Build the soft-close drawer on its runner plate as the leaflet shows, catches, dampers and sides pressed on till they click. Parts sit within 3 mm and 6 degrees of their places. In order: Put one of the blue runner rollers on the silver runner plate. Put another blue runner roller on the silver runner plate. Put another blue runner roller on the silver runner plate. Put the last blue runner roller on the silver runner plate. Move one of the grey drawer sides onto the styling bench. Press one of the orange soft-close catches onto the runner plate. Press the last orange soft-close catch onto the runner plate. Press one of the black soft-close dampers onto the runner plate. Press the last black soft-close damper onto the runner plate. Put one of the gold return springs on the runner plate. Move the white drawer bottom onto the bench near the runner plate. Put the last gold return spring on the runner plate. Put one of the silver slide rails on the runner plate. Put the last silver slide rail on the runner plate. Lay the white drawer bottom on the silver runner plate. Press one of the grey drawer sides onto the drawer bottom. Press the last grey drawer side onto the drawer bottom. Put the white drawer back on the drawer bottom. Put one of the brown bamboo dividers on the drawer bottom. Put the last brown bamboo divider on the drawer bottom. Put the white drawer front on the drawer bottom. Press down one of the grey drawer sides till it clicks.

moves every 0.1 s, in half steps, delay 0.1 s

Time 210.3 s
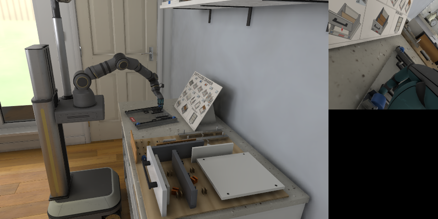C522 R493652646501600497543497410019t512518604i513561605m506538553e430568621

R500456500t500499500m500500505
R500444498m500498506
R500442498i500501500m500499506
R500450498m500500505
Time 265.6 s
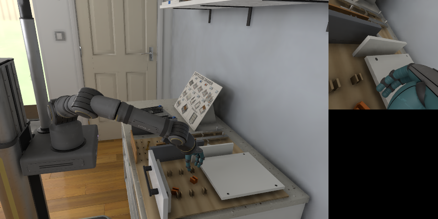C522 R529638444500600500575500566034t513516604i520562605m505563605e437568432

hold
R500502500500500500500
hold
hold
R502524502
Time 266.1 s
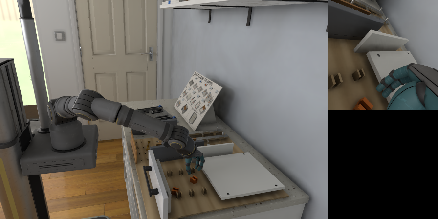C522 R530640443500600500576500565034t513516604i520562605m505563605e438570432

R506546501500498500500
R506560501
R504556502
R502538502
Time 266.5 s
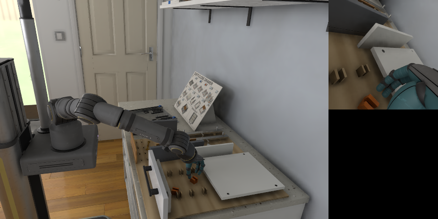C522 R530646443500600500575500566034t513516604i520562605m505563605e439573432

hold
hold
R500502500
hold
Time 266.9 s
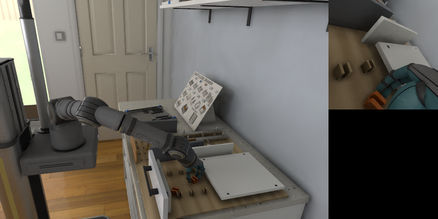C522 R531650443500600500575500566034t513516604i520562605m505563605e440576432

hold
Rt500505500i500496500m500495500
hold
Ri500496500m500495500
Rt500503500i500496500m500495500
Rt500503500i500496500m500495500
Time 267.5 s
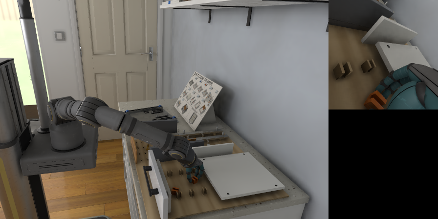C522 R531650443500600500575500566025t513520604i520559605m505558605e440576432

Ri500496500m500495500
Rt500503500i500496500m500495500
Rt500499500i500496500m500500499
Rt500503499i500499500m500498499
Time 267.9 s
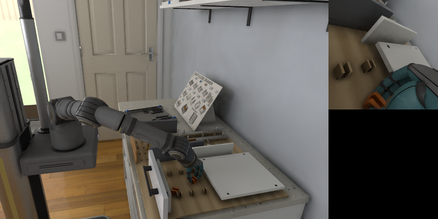C522 R531650443500600500575500566020t513522604i520555605m505554606e440576432

Rt501513497i499496499m500494498
Rt502522493i499493497m500490496
Rt502523492i498490496m499489495
R500492500t502522492i498489496m499488495
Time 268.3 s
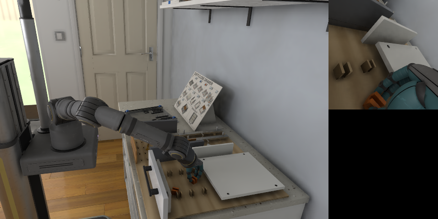C522 R531650443500600500575500566017t513523604i520554605m506553605e440576432

R500476500
R500458500
R500440502
R500442502
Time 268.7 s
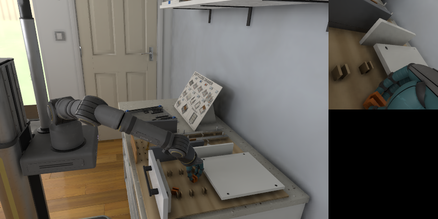C522 R531648443500600500575500566017t514524604i519554605m505553605e440574432

hold
R500480500
hold
hold
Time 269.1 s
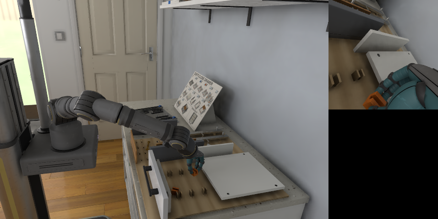C522 R531641443500600500575500566017t514524604i519554605m505553605e439570433

R500498500
hold
R500484502
R499458506t500521493i499489497
R493434527
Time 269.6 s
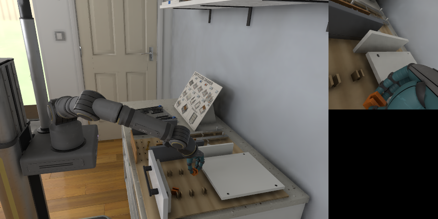C522 R531640443500600500575500566017t514524604i519554605m505553605e438570433

R482418558500502500500e473438513
R470426596
R460444627500504500500
R454468648500506500500
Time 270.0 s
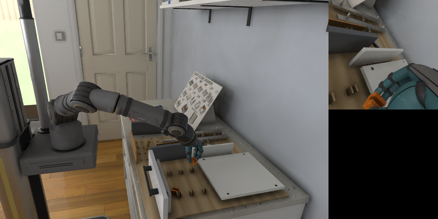C522 R529629450500600500576500565017t512524604i519553605m505552605e435562434

R449484657t502522492i499490497
R448494661500506502500
R448498661500506500500
R450500661500508500500
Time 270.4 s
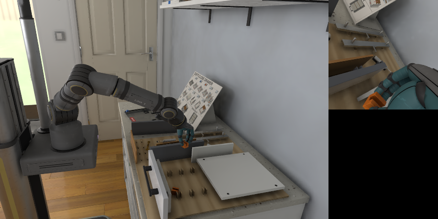C522 R522625473501600500578500563017t512524604i520553605m505553605e431550442

R450500661500508500500
R450500661500508500500
R450500661500508500500
R450500661500510500500
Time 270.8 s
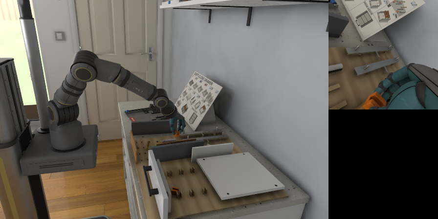C522 R514625498500600499580500560017t512524604i520553605m505553605e430541456

R450498661500510500500
R450496661500510498500
R450496661500508498500
R450496663500508498500
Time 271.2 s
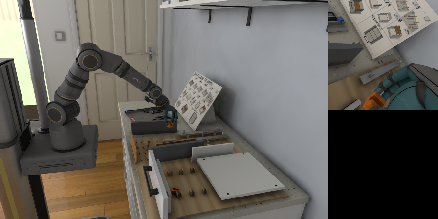C522 R506626523500600499583501555017t512524604i520553605m505553605e428536474

R450496663500508498500
R448496663500508498500
R448496663500508498500
R448500663
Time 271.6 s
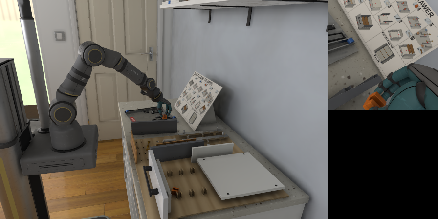C522 R499625548501600498586501552017t512524604i520553605m505553605e425537492

R448504663500506498500
R449520657500506498500
R452544646500506498500t503522492e497564595
R459568621
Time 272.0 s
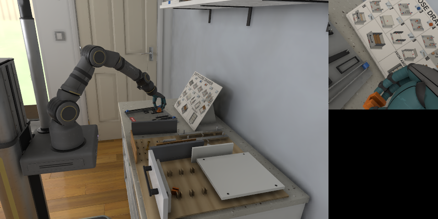C522 R491626573501600498587501549017t512524604i520553605m505553605e423542507

R472590590
R482596554502502500500
R491590527
R497568510
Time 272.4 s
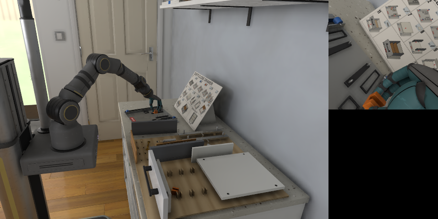C522 R486638589501600497588500547017t513524604i520553605m505553605e423553520

R498540502
hold
R500506498
hold
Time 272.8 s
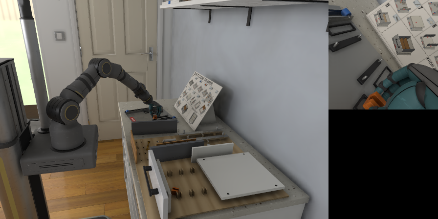C522 R485647591501600498589500546017t513524604i520553605m505553605e424558523

hold
hold
R500500498500500496500
R500502500499502490500
R498502500498502486500
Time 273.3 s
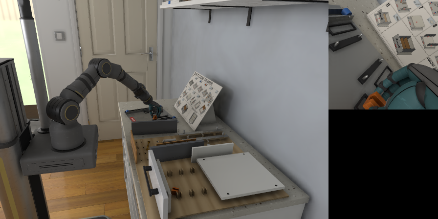C522 R485647591501600498589500546017t513524604i520553605m505553605e423558524

R498504500498504482500
R498504498498504480500
R498504498496504480500
R498504500496502482500
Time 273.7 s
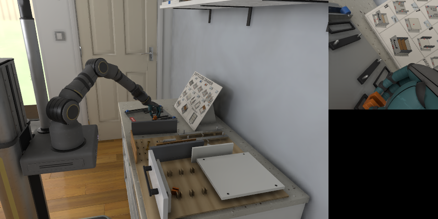C522 R485648591510599497589493545017t513524604i520553605m505553605e418559527

R498504500499502488500
R500506500
R500508498
R500508498
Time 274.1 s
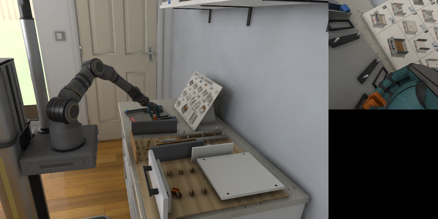C522 R485649591517598495589487544017t513524604i520553605m505553605e413561530

hold
R498502500
R496500500
R496500500501500506500
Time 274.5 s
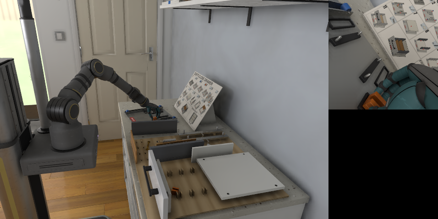C522 R485650591517598495589486544017t513524604i520553605m505553605e412561531

R500502498504500514500
R504502498507500523500
R508504497509500529500
R510502497509500525500
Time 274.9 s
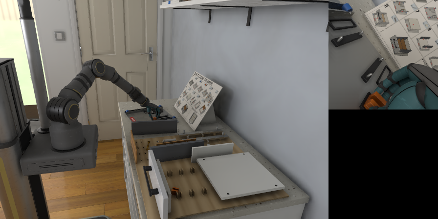C522 R485650591512599496589491544016t513524604i520553605m505553605e415560529

hold
R504500498
R504504498502500504500
R502506498
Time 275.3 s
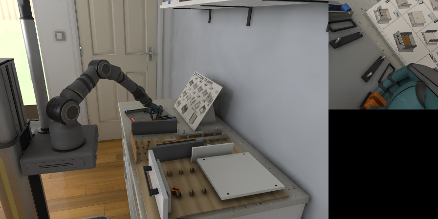C522 R485651591502600500590499544017t513524604i520553605m505553605e422560525

R502508498
R502510498
R502514498
R502516498
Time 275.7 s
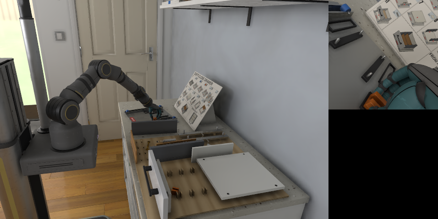C522 R485651591501600501590499543016t513524604i520553605m505552605e423560525

R502518498
R502520498
R502522498
R500524498
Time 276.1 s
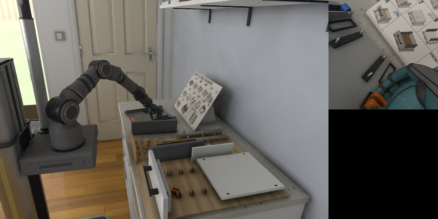C522 R485651591501600501590499544016t513523604i520552605m505552605e423560526

R500526498
R500528498
R500530498
R502502500
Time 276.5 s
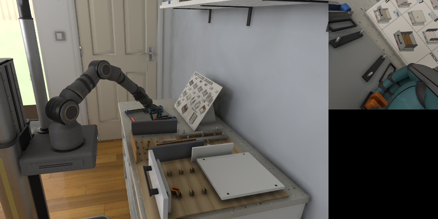C522 R485652591501600502590498544016t513523604i520552605m505552604e423561526

R502500500
hold
hold
hold
hold
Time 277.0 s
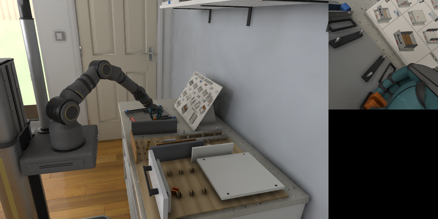C522 R485651591501600501590499543017t513523604i520552605m505552605e423560525

R502500500
hold
hold
hold
hold
R502500498
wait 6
Rt502519494i499492497m500491496
Rt501507498i500497499m500497499
Rt500499500i500501500m500501500
Rt500499500
Rt500499500i500502500m500502500
Rt500498500i500503500m500502500
Rt500496500i500506500m500506500
hold
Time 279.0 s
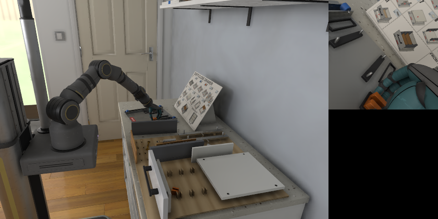C522 R486651591501600500590499543023t513520604i520555605m505554605e423560525

Rt500499500
Rt500501500
R500496500
R500488498
R500478498t500501500
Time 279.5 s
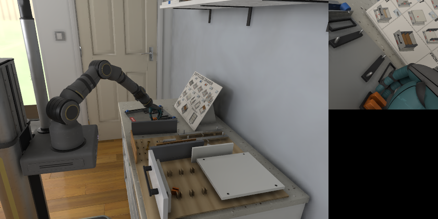C522 R486651591501600500590499543029t513518604i520559605m505559605e423560525

R500462498
R500448498
R500454498
hold
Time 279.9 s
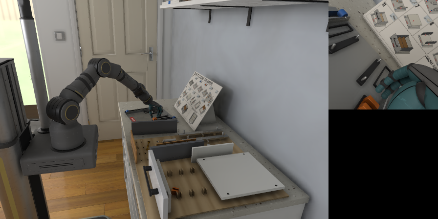C522 R486646591501600501590499543028t513519604i520559605m505559605e423558524

hold
hold
hold
hold
R502470496t500497500i500503500m500504500
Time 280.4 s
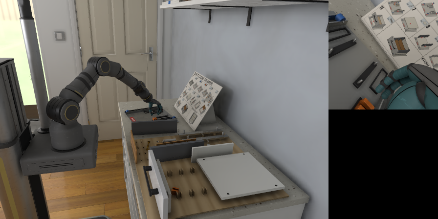C522 R485643591501600501590499543028t513519604i520560605m505559605e423556522

R503440488500498500500
R507410459500496500500
R512402424500492502500m500501500
R519418383500490504500
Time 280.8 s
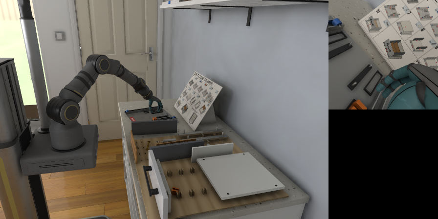C522 R486636589501600501590499544033t513517604i520562605m505563605e422552519

R524442354502486504500
R526468336502484504500
R527484326502482504500
R527494324502480504500
